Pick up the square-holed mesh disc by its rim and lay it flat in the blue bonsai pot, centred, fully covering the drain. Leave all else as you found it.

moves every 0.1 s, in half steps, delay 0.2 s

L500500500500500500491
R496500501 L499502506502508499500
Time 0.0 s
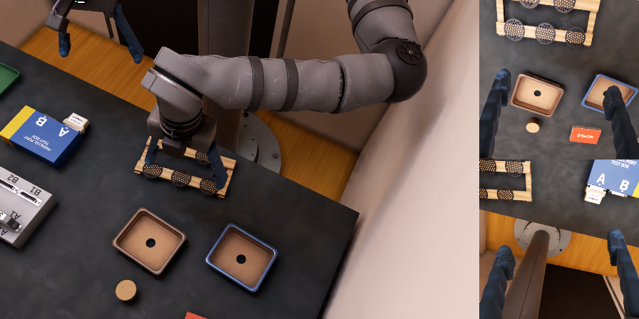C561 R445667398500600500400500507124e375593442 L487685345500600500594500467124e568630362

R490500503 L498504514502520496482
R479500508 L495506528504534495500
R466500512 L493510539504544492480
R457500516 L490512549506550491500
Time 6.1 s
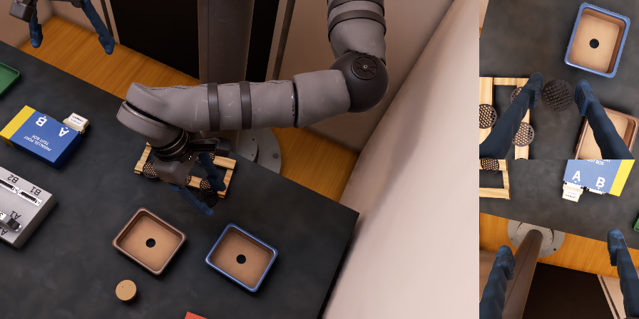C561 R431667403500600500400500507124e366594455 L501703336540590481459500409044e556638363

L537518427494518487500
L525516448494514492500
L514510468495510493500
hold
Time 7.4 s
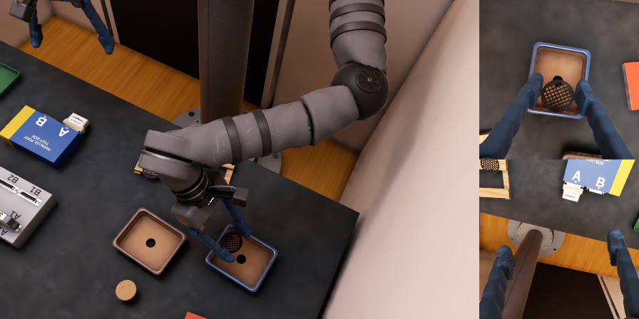C561 R431667403500600500400500507124e366594455 L512708316545585472447500415044e560647365

L511556492
L505544497
L502528499
L500516500500500500510
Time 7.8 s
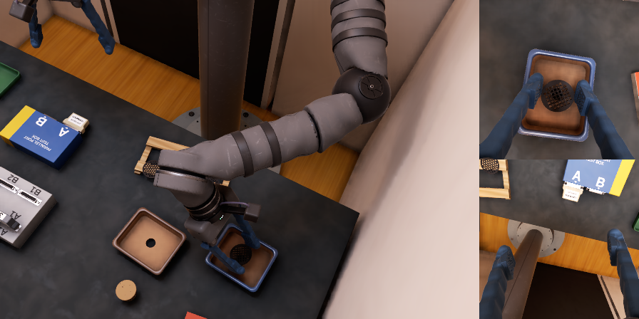C561 R431667403500600500400500507124e366594455 L517717313545585472447500415044e562652367

L500508500500500500506
hold
L500502500
hold
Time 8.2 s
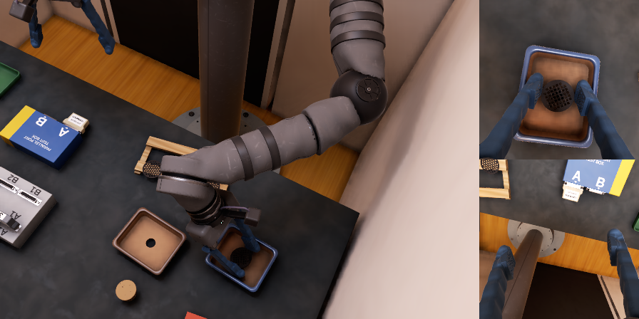C561 R431667403500600500400500507124e366594455 L517720313545585472447500415044e562654367

hold
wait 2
L500484500
L498464501
L493434505
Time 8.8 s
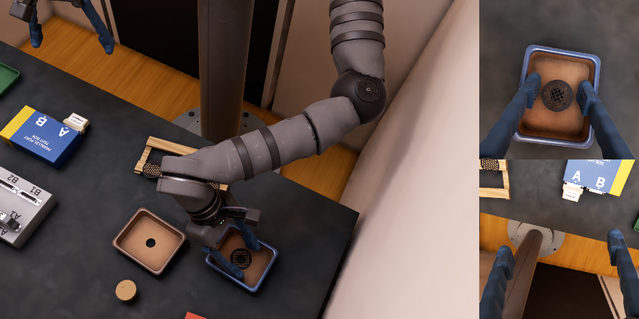C561 R431667403500600500400500507124e366594455 L517721313545585472447500415050e562654367

L486410508500500500540
L473390517500500500540
L460384523502500499540
L455400530502500499540e471410479
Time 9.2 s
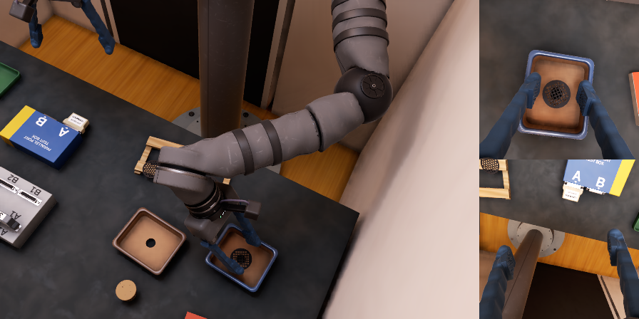C561 R431667403500600500400500507124e366594455 L516712314545585472447500415050e563650366

L456424528502500499540e467420484
L469456522502500499540
L484478512502498499535
hold
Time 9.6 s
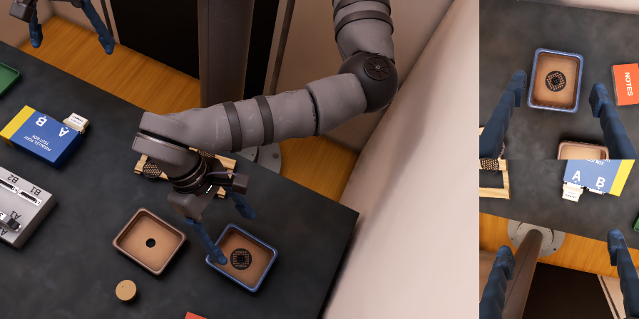C561 R431667403500600500400500507124e366594455 L509696318545585471446500416089e560637363

hold
hold
hold
hold
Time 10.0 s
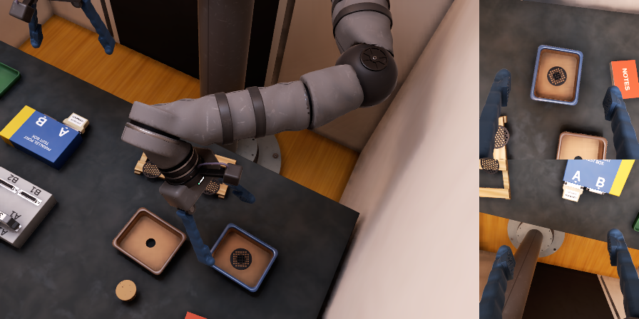C561 R431667403500600500400500507124e366594455 L507693319545585472447500415124e558633362

hold
hold
hold
hold
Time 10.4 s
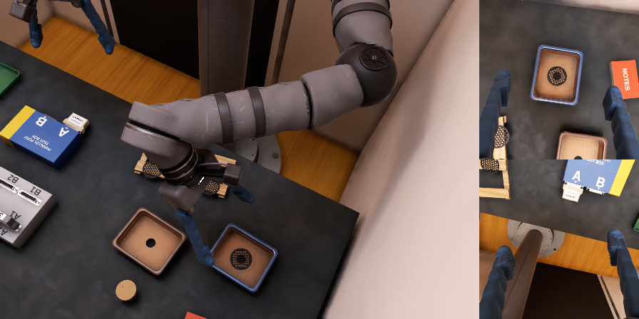C561 R431667403500600500400500507124e366594455 L507693319545585472447500415124e558633362

hold
hold
hold
hold
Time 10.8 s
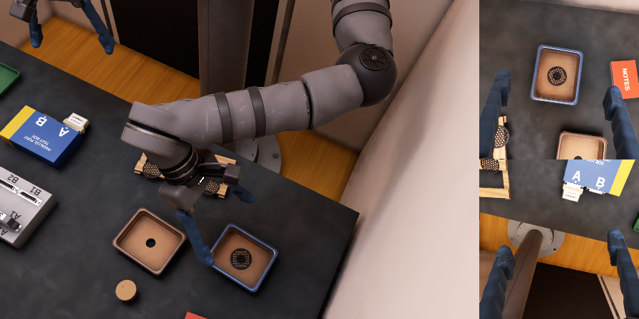C561 R431667403500600500400500507124e366594455 L507693319545585472447500415124e558633362

done
